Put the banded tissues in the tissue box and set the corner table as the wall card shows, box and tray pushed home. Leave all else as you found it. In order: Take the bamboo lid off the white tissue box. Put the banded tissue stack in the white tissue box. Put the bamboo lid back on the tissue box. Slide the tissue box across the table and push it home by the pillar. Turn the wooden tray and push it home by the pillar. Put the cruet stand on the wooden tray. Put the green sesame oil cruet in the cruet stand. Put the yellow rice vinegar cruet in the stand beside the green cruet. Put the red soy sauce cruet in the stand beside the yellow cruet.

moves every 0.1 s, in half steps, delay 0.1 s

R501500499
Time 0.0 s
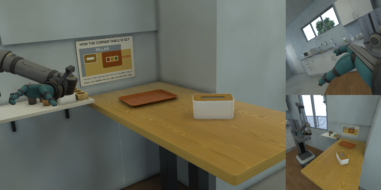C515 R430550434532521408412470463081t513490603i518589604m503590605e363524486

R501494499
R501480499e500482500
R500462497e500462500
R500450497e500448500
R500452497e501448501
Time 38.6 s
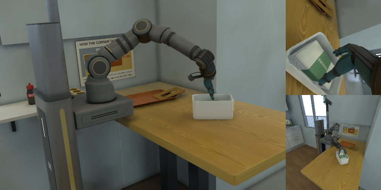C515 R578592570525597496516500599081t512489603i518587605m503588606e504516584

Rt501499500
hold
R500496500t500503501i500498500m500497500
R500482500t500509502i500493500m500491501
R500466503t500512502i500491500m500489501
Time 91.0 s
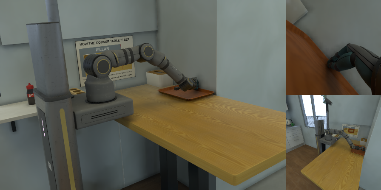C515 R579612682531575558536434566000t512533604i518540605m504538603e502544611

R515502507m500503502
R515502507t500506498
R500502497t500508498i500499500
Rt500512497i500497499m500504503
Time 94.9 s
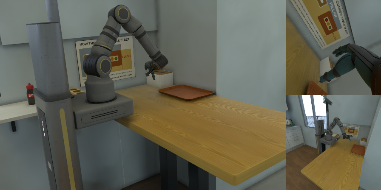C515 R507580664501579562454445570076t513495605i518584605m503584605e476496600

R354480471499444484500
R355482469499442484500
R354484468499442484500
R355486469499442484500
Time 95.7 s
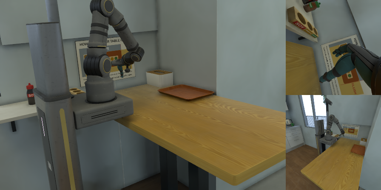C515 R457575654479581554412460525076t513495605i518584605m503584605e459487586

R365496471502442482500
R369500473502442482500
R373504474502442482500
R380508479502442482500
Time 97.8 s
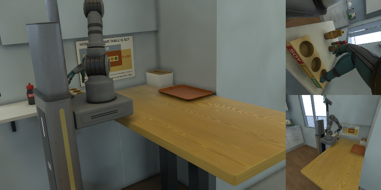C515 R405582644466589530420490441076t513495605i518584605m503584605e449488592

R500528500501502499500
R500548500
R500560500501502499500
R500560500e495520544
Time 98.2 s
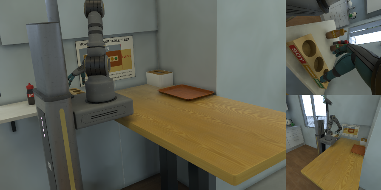C515 R404586644467589530420490441076t513495605i518584605m503584605e449489595

R500552500e493518539
R501542499
R501534499
R501522499
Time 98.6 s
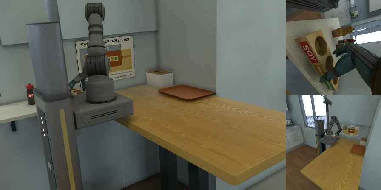C515 R404596644467589531420491441076t513495605i518584605m503584605e449492602

R501510499
hold
hold
hold
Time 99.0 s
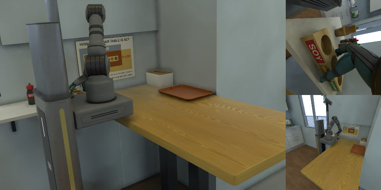C515 R404599644467589531420491441076t513495605i518584605m503584605e449493605

Rt500502500i500497500m500497500
Rt500504500i500495500m500494500
Ri500495500
Rt500503500i500495500m500495500
Rt500503500i500495500m500495500
Rt500503500i500495500m500495500
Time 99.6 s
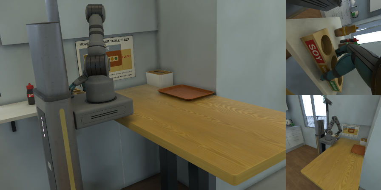C515 R404599644467589531420491441066t513499605i518577605m503578605e449493605

Rt500503500i500495500m500495500
Rt500503500i500495500m500495500
Rt500503500i500495500m500495500
Rt500498500i500501500m500495500
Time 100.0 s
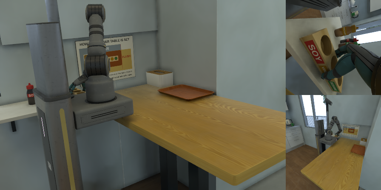C515 R404599644467589531420491441057t513503605i518572605m503572605e449493605

Rt500505500i500497500m500499500
Rt501517500i500490500m500497500
Rt501528497i499483498m500494499
Rt502528497i499483498m500492499
R501496499t502528496i499481497m500490498
R503484500
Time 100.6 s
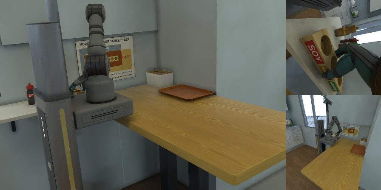C515 R404599644467589531420491441053t512505605i518570606m503571605e449493605

R503468500500502500500
R507456502500510500500
R514452503501518501500
R535454508501534501500
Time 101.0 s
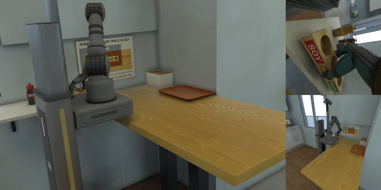C515 R404595644468590531419491443052t513505605i517570606m503570605e449491601

R558458514500546500500
R580462520500554500500
R597468526500558500500
R605474530500560500500
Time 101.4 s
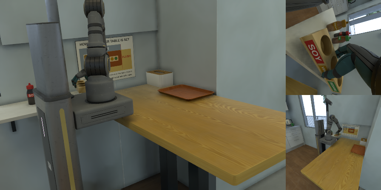C515 R412588647476589538407491463052t513505605i517570606m503570605e450487591

R612478531500560500500
R617482533500560500500t500528496
R622484533500560500500
R624486534500560500500
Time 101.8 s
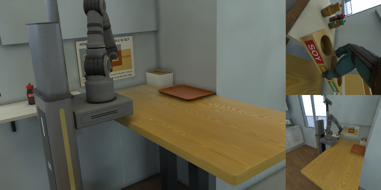C515 R431584652491589544400491498052t513505605i517570606m503570605e452485583

R625488533500560500500
R625488533500560500500
R627490531500562500500
R628492530500562500500
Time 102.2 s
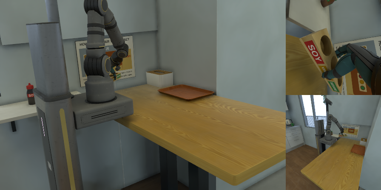C515 R453582658506589544406490533052t512505605i517570606m503570605e454485582

R627492529501562499500
R627494526501560499500
R627494526501560499500
R625496524500560500500
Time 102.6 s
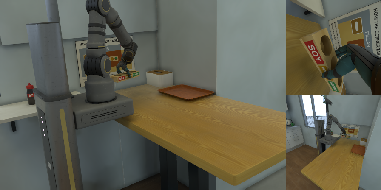C515 R475581664522589539424490564052t512505605i517570606m503570605e456486583

R625498522500560500500
R624500520500560500500
R623500519500562500500
R620502516500562500500
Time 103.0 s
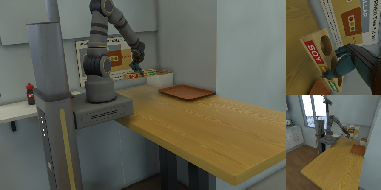C515 R497581667534590529451490587052t512505605i517570606m503570605e460487588

R618502514501562499500
R616504511500560497500e517520544
R614506510500560497500
R609510507500560500500
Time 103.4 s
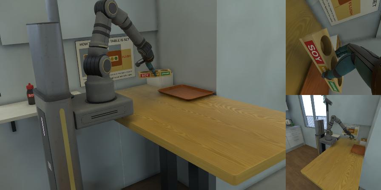C515 R518581669542590515486490598052t512505605i517570606m503570605e463490594

R606510504500560500500
R602514503500560500500
R599516502499560499500
R592522501499560499500
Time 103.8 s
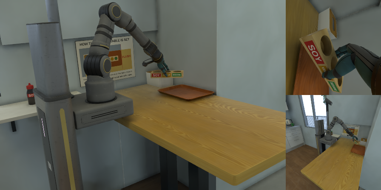C515 R536584670544590499521491597052t512505605i517570606m503570605e467494602

R588524499501560499500
R579532499501560499500
R571538499501560499500
R557548499499556499500
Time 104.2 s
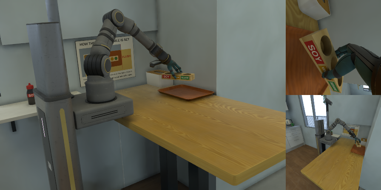C515 R551588669541590484554491584052t512505605i517570606m503570605e469503614

R541552500499548499500
R525550501499538499500
R513542502501528499500
R506526500
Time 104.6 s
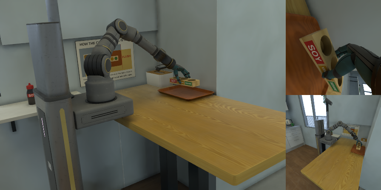C515 R560597668534589471577491564052t512505605i517570606m503570605e471515623

hold
hold
R499498499500500500500
hold
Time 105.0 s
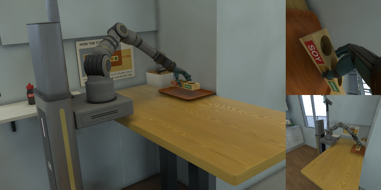C515 R560600668533589470581490558052t512505605i517570606m503570605e471519625

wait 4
R500500497
hold
hold
hold
R500512503
R500528506
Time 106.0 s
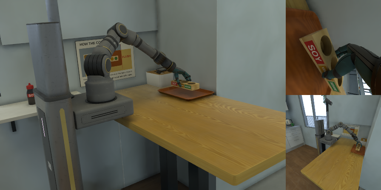C515 R560600668533589470581490558052t512505605i517570606m503570605e471519625

R500542508
R500544508
R500538506
R499530501
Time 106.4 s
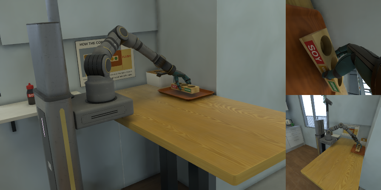C515 R560606669533589469581490558052t512505605i517570606m503570605e471523628

R500518500
hold
hold
R500498497
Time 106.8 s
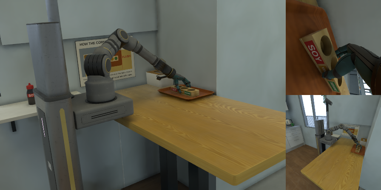C515 R560610670533589469581490558052t512505605i517570606m503570605e471526629

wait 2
Rt500521498i500486498m501492499
Rt500507500i500495500m500497500
R501496499t500499500i500501500m500501500
Rt500499500i500502500
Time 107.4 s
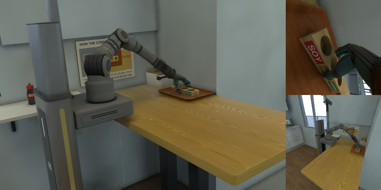C515 R560610670533589470581490558053t512504605i518570606m503570605e471526629

Rt500499500i500502500m500502500
Rt500499500i500502500m500503500
Rt500495500i500507500m500507500
Rt500494500i500508500m500508500
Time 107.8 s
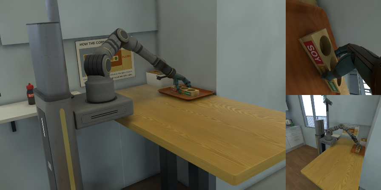C515 R560610670533589470581490558058t512502605i518572606m503573605e471526629

Rt500497500
Rt500501500
hold
Rt500501500
R500498500
R500494500
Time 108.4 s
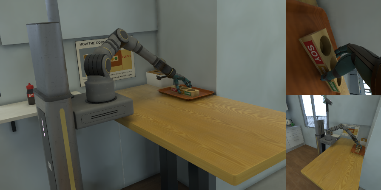C515 R560610670533589470581490558069t513499605i518580606m503581605e471526629

R500490500
R501476499
R501460499
R501440499
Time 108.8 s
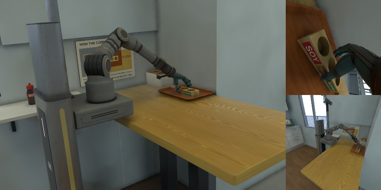C515 R560608670533589470581490558069t512499605i518580606m503581605e471525629

R500430497
R502434496
R500448497
R501468499
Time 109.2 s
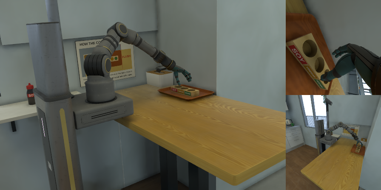C515 R560597670533589470581490558069t512499605i518580606m503581605e471518625

hold
hold
hold
hold
B499498504
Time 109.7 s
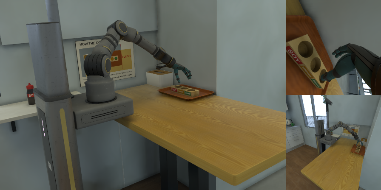C515 R560594670533589470581490558069t512499605i518580606m503581605e471516624

B495493515
B489485531
B483477547
B478471561
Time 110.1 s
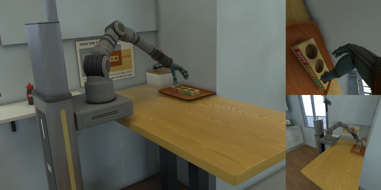C515 R554594672534589471577491563069t512499605i518580606m503581605e468516622

B476466570
B475464575
B475464575
B476466572
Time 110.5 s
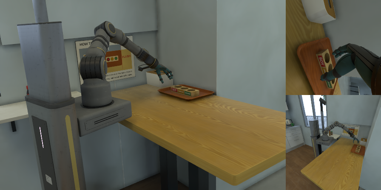C515 R531594675539589479564490576069t512499605i518580606m503581605e457516611

B479470563
B483476550
B488484535
B494492518
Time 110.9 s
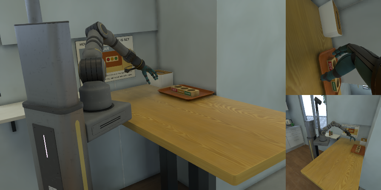C515 R511594675542589485551490586069t512499605i518580606m503581605e448516599

hold
hold
hold
hold
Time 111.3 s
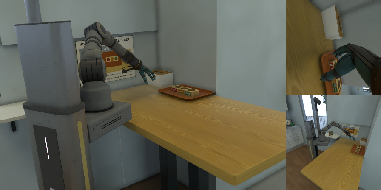C515 R509594676542589486549490587069t512499605i518580606m503581605e447516596

R497498497503496503500m500498500
R490498496507494507500t500504500i500496500m500495500
R475496491512488513500
R455492485516484520500i500496500
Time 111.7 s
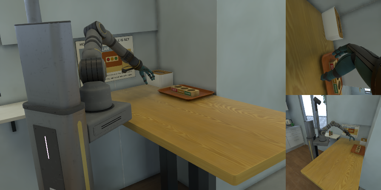C515 R508594675541591489547490587065t513501605i518578606m503578605e447515596

R426488477519478526500t500508500i500495500m500497500
R402482472519476529500t500500499i500499500m500499500
R385480466519476532500t500507500i500496500m500497500
R378478464516476532500t500497500i500502500m500501500
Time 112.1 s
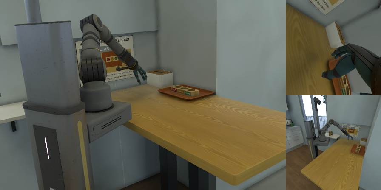C515 R494592672528596503538486591057t513505605i518574606m503575605e445507589

R376476463515476533500
R375476464513478531500
R376474463511478531500
R375474462508478531500
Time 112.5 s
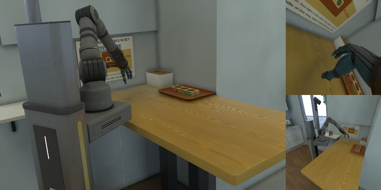C515 R472588666508599515528483595059t513504605i518576606m503575605e443497578

R378472459506478530500
R378470459505480531500
R378470459503480530500
R379470460502480531500
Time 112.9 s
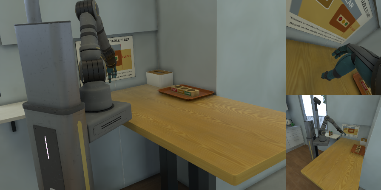C515 R451583659489598519519484597060t513503605i518576606m503576605e446491568

R379470457502480531500
R379470457499480531500
R379472457498480532500
R379472457498478532500
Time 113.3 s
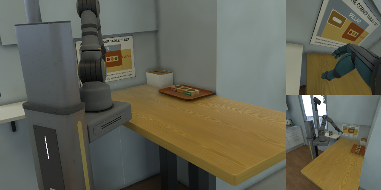C515 R429578652470594517510485598060t513503605i518576606m503576605e449487560

R381472456496478534500
R381472456493476534500
R382472457491476534500
R382474457489476535500
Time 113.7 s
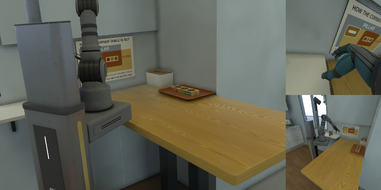C515 R408573644451586510500489599060t513503605i518576606m503576605e449486556

R384478459488476536500e484502510
R388482460486476535500e484506521
R402492466486476532500
R420500474485478528500
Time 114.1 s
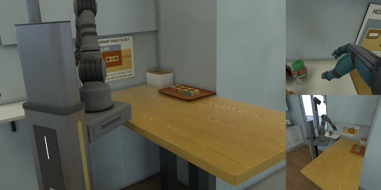C515 R387569637434575495487495599060t513503605i518576606m503576605e447487557

R444510482488482522500
R465512489491488517500
R485510495496494510500
hold
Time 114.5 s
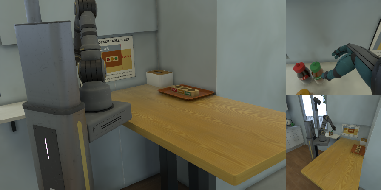C515 R377570633426565483478499597060t513503605i518576606m503576605e445489564

hold
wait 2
R494510497
R486524497
R473544492
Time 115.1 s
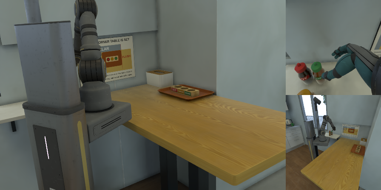C515 R376571633425564483477500597060t513503605i518576606m503576605e445489565

R466556491499500501500
R461560488
R462558489
R462548489
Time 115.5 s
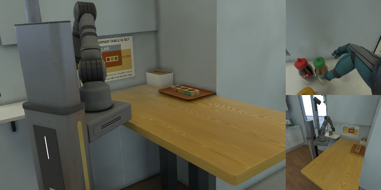C515 R371579632425564482477500597060t513503605i518576606m503576605e442493572

R463540491
R468530492
R475524494
R485514495
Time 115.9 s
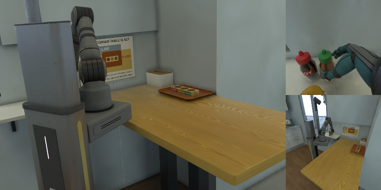C515 R364587630425564482477500597060t513503605i518576606m503576605e438497577

hold
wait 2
Rt500501500i500499500m500497500
Rt500504500i500496500m500495500
Rm500495500
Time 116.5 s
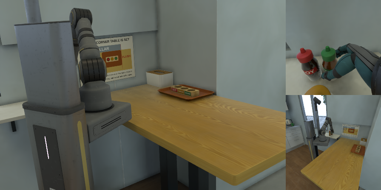C515 R362589629425564482477500597059t513503605i518576606m503575605e436498579

Ri500497500m500495500
Rt500503500i500496500m500495500
Rt500504500i500496500m500495500
Ri500496500m500495500
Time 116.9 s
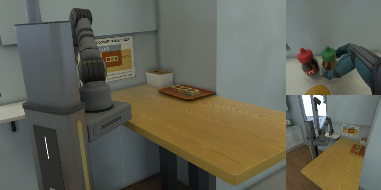C515 R362589629425564482477500597050t513507605i518571606m503569605e436498579

Rt500503500i500496500m500495500
Rt500504500i500495500m501500500
Rt500499500i500495500m500501500
Ri500494500
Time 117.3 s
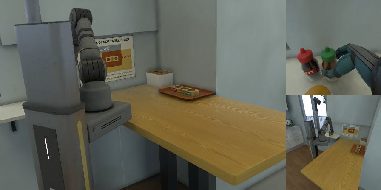C515 R362589629425564482477500597043t513510605i518566606m503565606e436498579

Rt500505499i500496499m500497499
Rt501517497i500491498m500494498
Rt502528494i500486496m500491497
R501496501t502528494i499483496m500491498
R503482500t502528493i499482495m500490498
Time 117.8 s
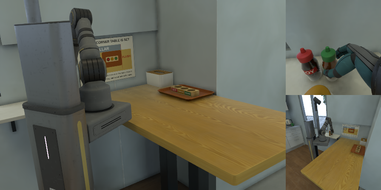C515 R362589629425564482477500597039t513512604i518563605m503564605e436498579

R507466502
R524458505500508500500t503528493
R549460511500516500500
R580472518500524500500
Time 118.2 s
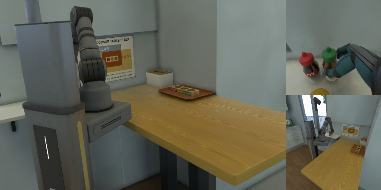C515 R363585630425564483478500598038t512512604i517563605m503564605e438496576

R608482527500530500500
R627492531500532500500
R635498532500534500500
R638502532500532500500
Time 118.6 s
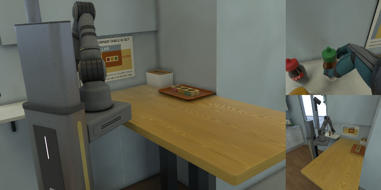C515 R378582634423564495494500600038t512512604i517563605m503563605e443492570

R638504529500532500500
R638504529500530500500
R639504528500530500500
R639504528500530500500
